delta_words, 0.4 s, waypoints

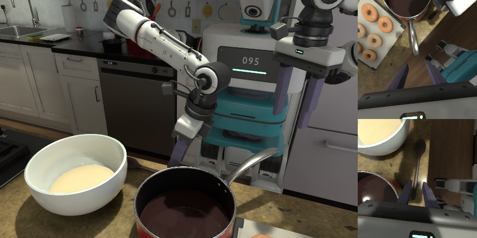R -3 434 545, -29 95 13, 41 0 91, 34. L 261 284 524, -1 100 0, -50 0 87, 60. Camera 496, 0 49 87, 100 -1 0

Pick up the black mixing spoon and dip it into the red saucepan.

R down 24 tipaway 0 L away 1 tipaway 0
